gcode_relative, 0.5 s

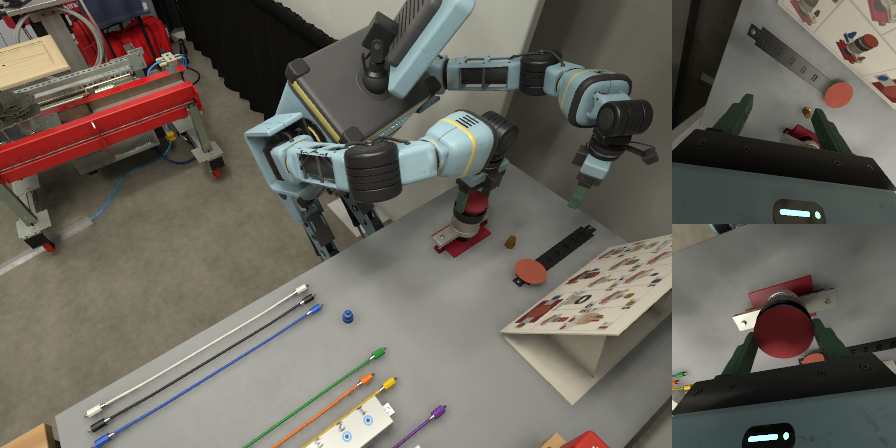R 446 24 143, 0 0 -100, 21 98 0, 74. L 623 188 180, 0 1 -100, 18 -98 -1, 82. Base. Camera 718 -681 884, -48 43 -77, 70 72 -4

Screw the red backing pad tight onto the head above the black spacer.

T1 G91 G1 X-0.6 Y0.2 Z-0.2 A0.1 B0.2 C-59.6 S64.0
